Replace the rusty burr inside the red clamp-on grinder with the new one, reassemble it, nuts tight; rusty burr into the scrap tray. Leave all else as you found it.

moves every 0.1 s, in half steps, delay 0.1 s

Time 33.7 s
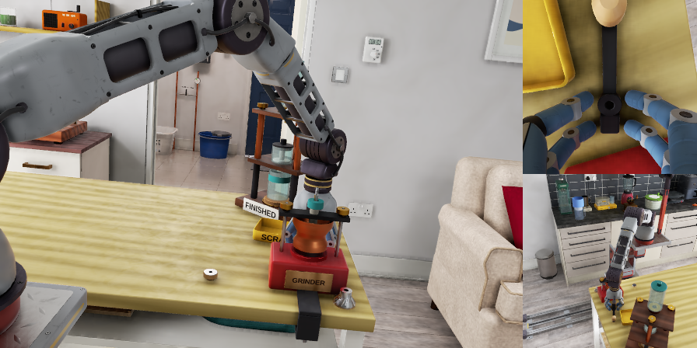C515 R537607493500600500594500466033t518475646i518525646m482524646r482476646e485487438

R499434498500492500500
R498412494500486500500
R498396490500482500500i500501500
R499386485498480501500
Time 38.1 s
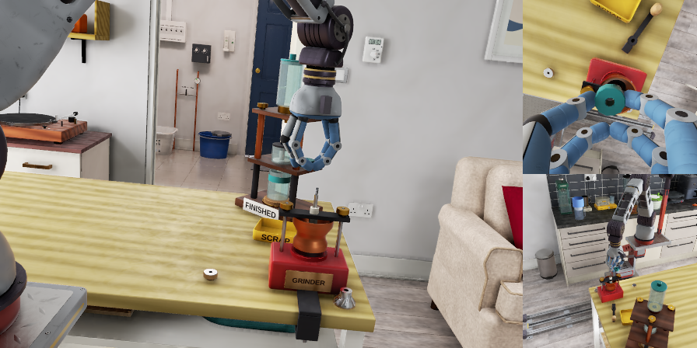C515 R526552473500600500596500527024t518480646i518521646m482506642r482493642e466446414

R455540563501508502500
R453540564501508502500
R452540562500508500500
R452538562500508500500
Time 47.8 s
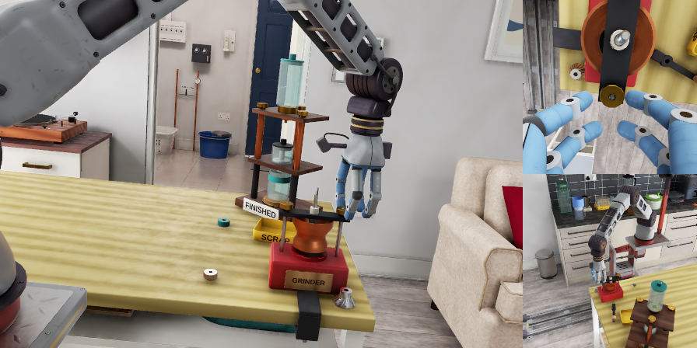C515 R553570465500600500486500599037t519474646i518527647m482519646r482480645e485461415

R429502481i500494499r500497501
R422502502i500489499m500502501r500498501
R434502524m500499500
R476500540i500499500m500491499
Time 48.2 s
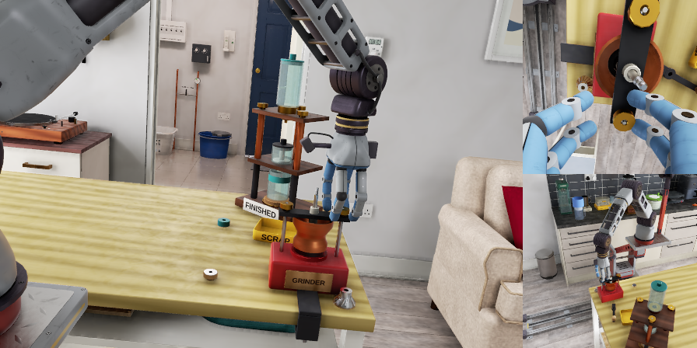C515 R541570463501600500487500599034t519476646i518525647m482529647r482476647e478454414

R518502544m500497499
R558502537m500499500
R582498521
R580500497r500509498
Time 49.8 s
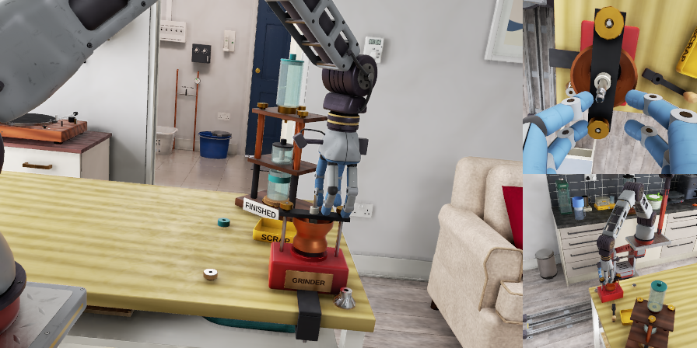C515 R547570471500600500487500599033t518475646i518525647m482524647r482470648e483462419

R561498476t499503500
R522502460t499507499r500501500
R479500454
R440498464
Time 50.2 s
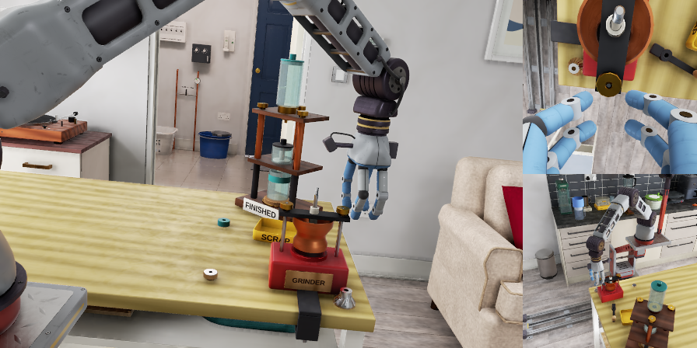C515 R555570465500600500486500599033t518476647i518525647m482524647r482476646e486462415

R418500479t500499500
R420500501t500499500i500489498
R436502523i500496499m500497499
R478500540i500499500m500491498
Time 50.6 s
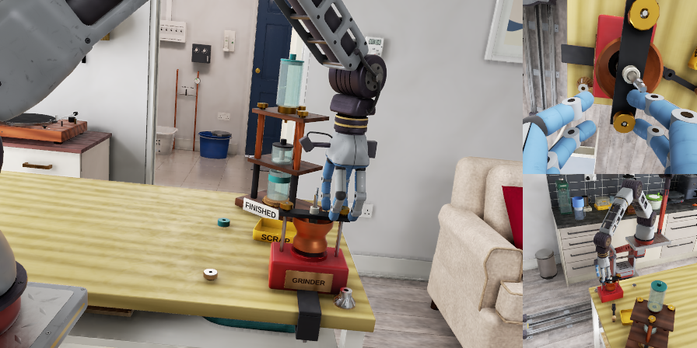C515 R541570463501600500487500599034t518475647i518525647m482529648r482476647e478454414

R521500546m500497499
R560500538m500499500
R580498522
R578502498r500509498
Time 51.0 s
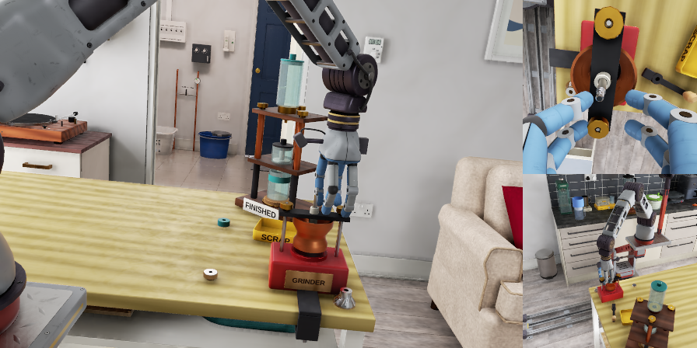C515 R547570471500600500487500599033t518475647i518525647m482524647r482471648e483462419

R563498475t499503500
R522502460t499508499r500501500
R479500452t500502500
R440498464
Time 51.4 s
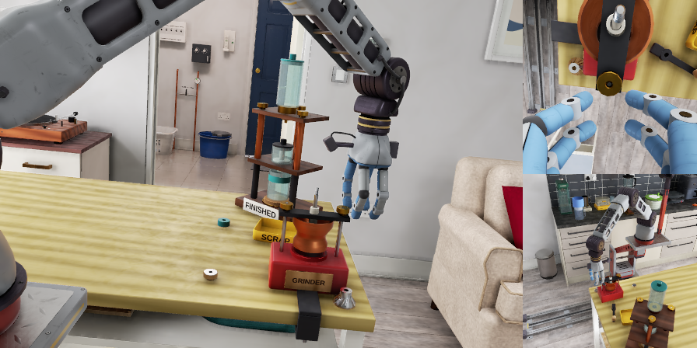C515 R555570465500600500486500599033t518476647i518525647m482524647r482476646e486462415

R419502480
R420502503i500489498
R436502523
R478500540i500499500m500491498
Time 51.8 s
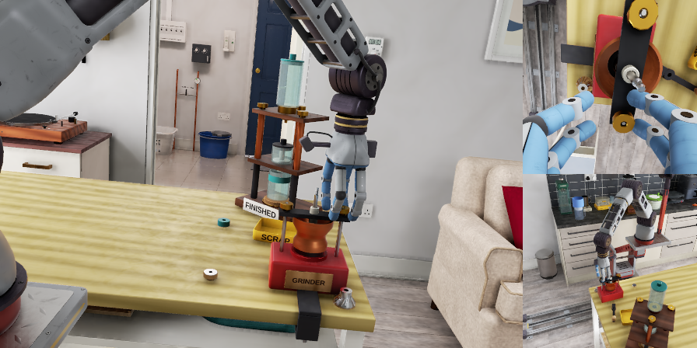C515 R543570462500600500487500599034t518476647i518525647m482532648r482476647e479455413

R520500544m500497499
R560500536
R580498522m500501500
R578500498r500509498
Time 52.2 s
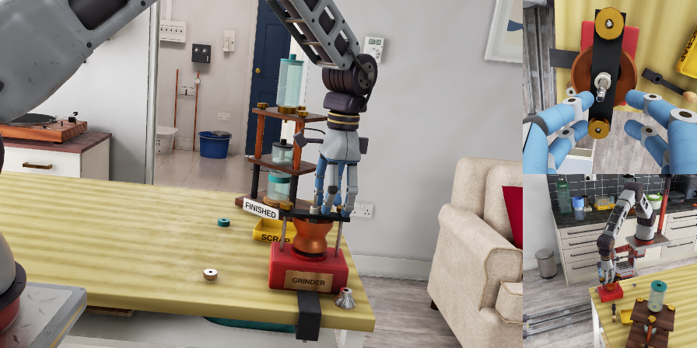C515 R546569470500600500487500599033t518476647i518525647m482524646r482471648e483462419

R563498475r500503499
R524502461t498507499
R479502454t500502499
R440498464
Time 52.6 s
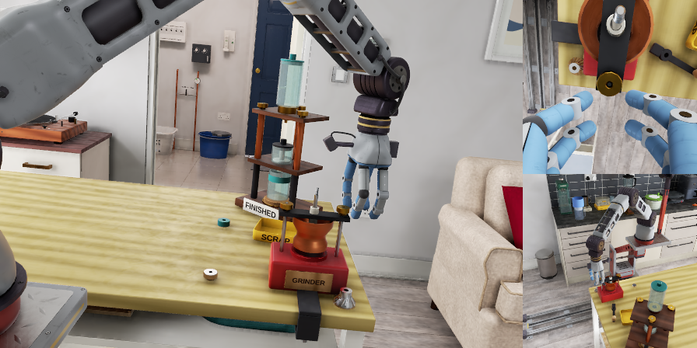C515 R555570465500600500486500599033t518476647i518525647m482525646r482476646e486462415

R418500479
R420500503i500489498
R436502523i500496499
R478500540m500491498
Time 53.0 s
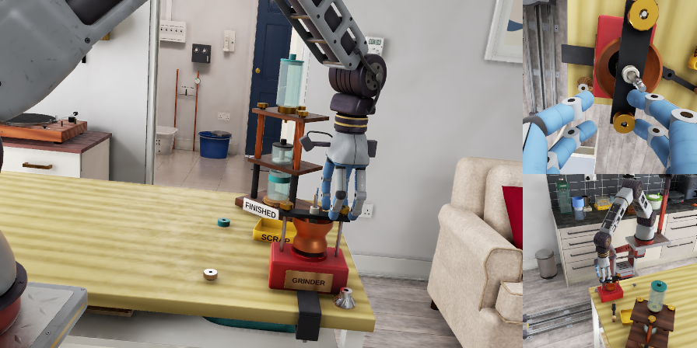C515 R542569462500600500487500599033t519476646i518526647m482532648r482476646e479455413

R520500544m500497500
R560500538
R578498521
R562502495r500509499
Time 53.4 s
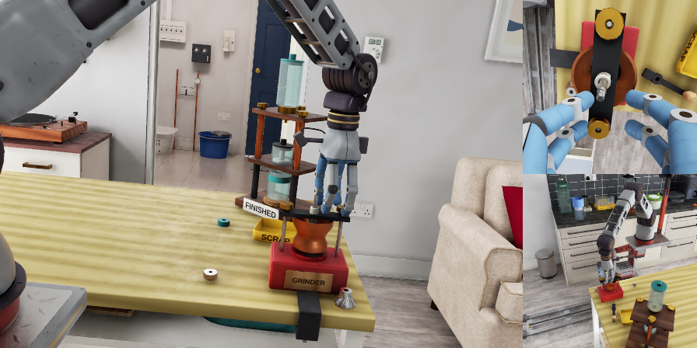C515 R544569470500600500487500599032t519476646i518524646m482524647r482468648e480459418

R535498474t499501500r500503500
R518502479t498506499
Rt499502500
hold
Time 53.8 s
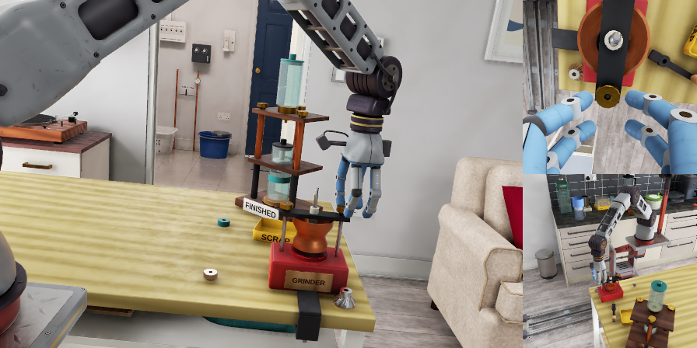C515 R553569467500600500486500599033t519475646i518524646m482524647r482476647e485463417

hold
R500498481t500499500
R493498464
R464498464
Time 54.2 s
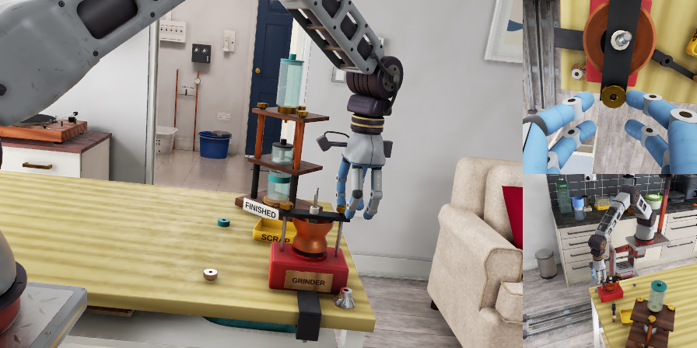C515 R552569464500600500487500599039t518475646i518530648m482524647r482476647e485461415

R429502481
R423502504i500488498
R437502525i500495499
R478500540i500499500m500491498
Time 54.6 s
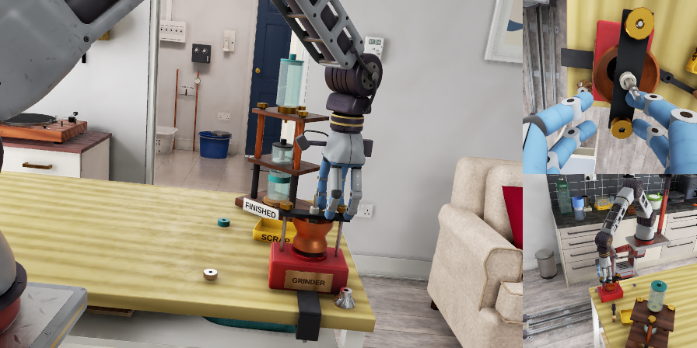C515 R541569463501600500487500599033t518475646i518524646m482529648r482476647e479455413

R518502544m500497499
R558502537
R578498521
R562500495r500509498
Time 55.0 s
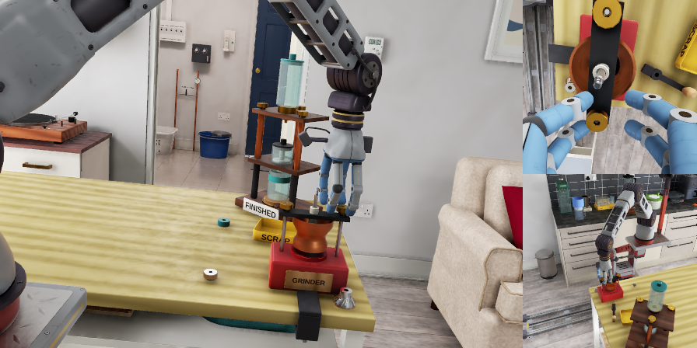C515 R548569471499600499487501599035t519473647i518524646m482524646r482473647e483462418

R535498474t500503500r500503499
R508502476t500507499
R496502489t500502500i500499500m500499500r500501500
R495504498t500503500i500495500m500495500r500505500
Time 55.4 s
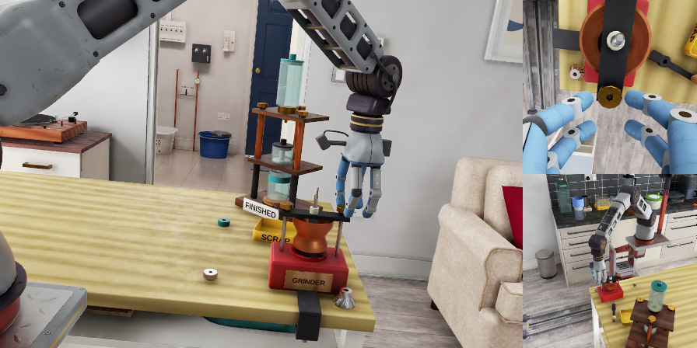C515 R552569467500600500486500599032t519476647i518524646m482524646r482476646e485462416

R498504501t500506500i500492500m500492500r500508500
Rt500509500i500489500m500489500r500511500
R500502500t500511500i500495500m500494500r500505500
Rt500500499i500501500m500495500r500505500
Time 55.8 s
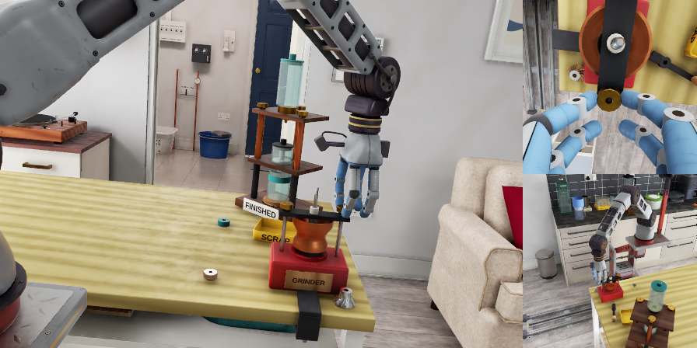C515 R552570467500600500486500599021t519481647i518518647m482516646r482484647e485462416

Rt500503498i500495498m500498499r500502499
Rt500506497i500487495m500492497r500508497
Rt500512496i500481493m500487494r500513494
Rt500513496i500480493m500486494r500514494
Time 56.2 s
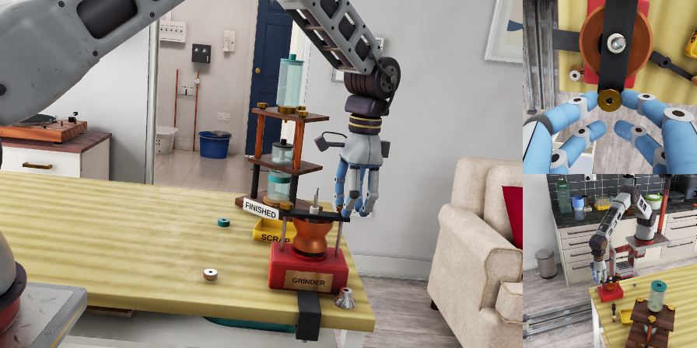C515 R552570467500600500486500599019t519482646i518518647m482508644r482492644e485462416

Rm500491496
hold
Ri500481493r500507497
R500498500t500512495
R500486500
R500468500
R496446501
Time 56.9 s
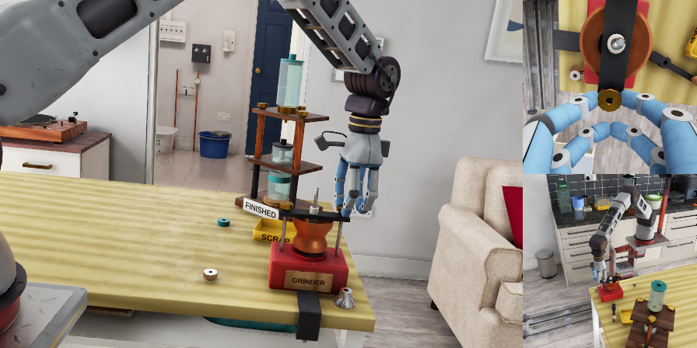C515 R552568467500600500486500599019t519483647i518517647m482506643r482494643e484461416

R493436505500502500500
R484436510
R476448515500502500500
R465464521500502500500
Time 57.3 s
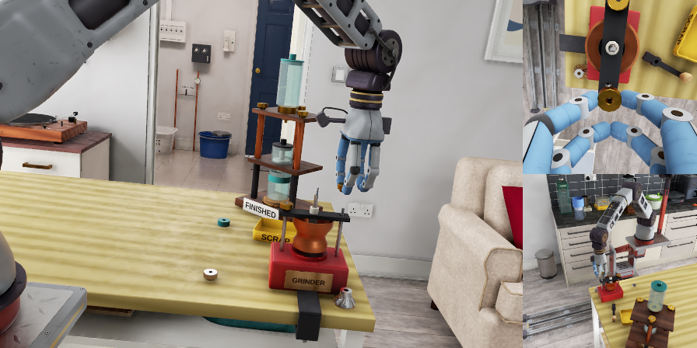C515 R550557468500600500487500599019t519483647i518517647m482506643r482494643e481457414

R457484528500504500500
R446504534
R438520539500502500500
R435530543501502502500
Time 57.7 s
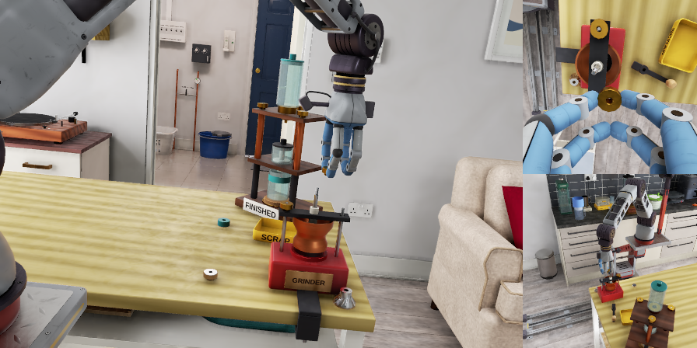C515 R540554474500600500489500599019t519483647i518517647m482506643r482494643e474453417

R435534543501504502500
R435538543
R435538543500504500500
R436540542
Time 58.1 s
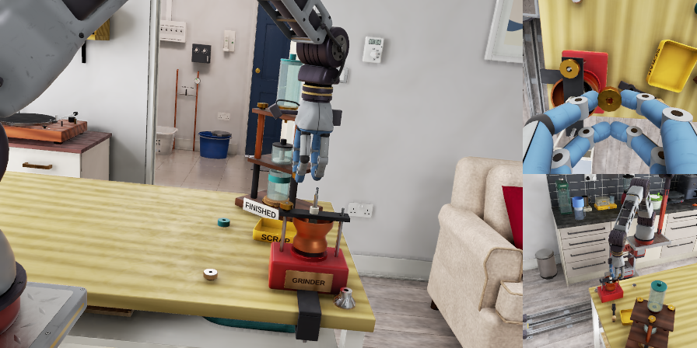C515 R528560482500600500491500600019t519483647i518517647m482506643r482494643e470453421

R436538542500504500500
R435538543
R434538541501504502500
R434538541
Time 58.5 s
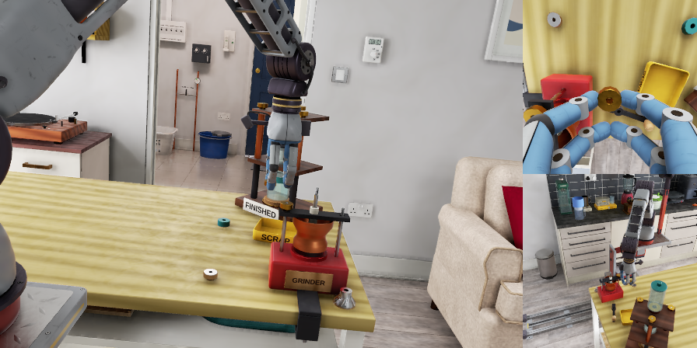C515 R515568491500600500494500600019t519483647i518517647m482506643r482494643e465455427

R436538542500504500500
R436540542
R438544539502504499500
R440548539
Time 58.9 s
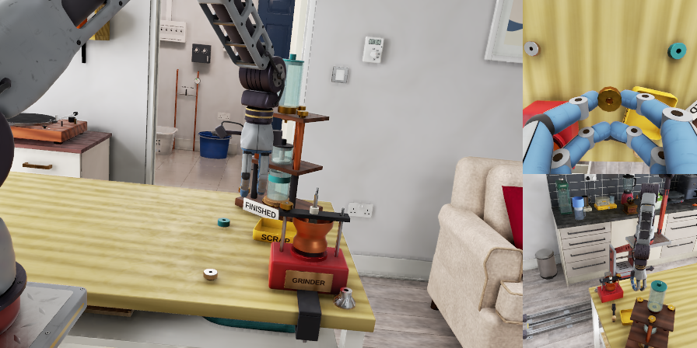C515 R501576500500600499496501600019t519483647i518517647m482506643r482494643e460458434

R445554537501502502500
R454564531501502502500
R464570524500504500500
R472572516
